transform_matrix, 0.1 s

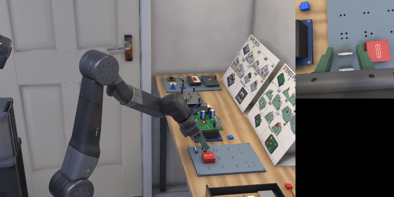R 577 226 848, 57 0 -82, 0 -100 -1, 46. Base. Camera 201 -1219 1728, 9 90 -42, 99 -11 -1
matrix: 0.819 -0.003 0.574 0.577 -0.007 -1.000 0.005 0.226 0.574 -0.008 -0.819 0.848; gripper: 0.046
base: 0.000 0.000 0.000

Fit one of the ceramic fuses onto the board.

matrix: 0.819 -0.003 0.574 0.578 -0.007 -1.000 0.004 0.228 0.574 -0.007 -0.819 0.840
